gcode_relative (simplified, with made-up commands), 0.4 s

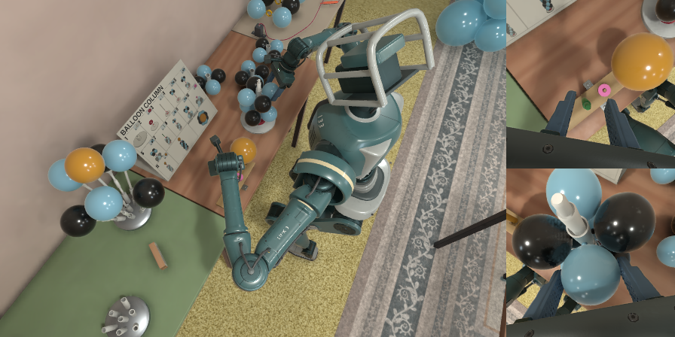R 376 -155 172, 30 32 -90, 71 -71 -1, 70. L 363 235 181, 27 -32 -91, -77 -64 0, 39. Base. Camera 54 639 1144, 21 -41 -89, -89 -46 0

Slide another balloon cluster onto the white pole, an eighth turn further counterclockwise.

T1 G91 G1 X0.0 Y0.0 Z-29.9 A0.0 B0.0 C0.0 S68.2
